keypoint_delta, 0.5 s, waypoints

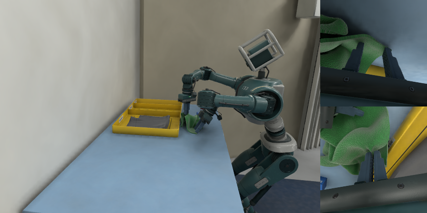R 176 452 1537, 0 100 0, -81 0 -59, 4. L 236 536 1461, -51 86 0, 1 1 -100, 37. Base. Camera 555, 1 26 96, 100 -2 0

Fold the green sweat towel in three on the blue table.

R500500500496500497504500503 L498503500500500508500500491 B500500500
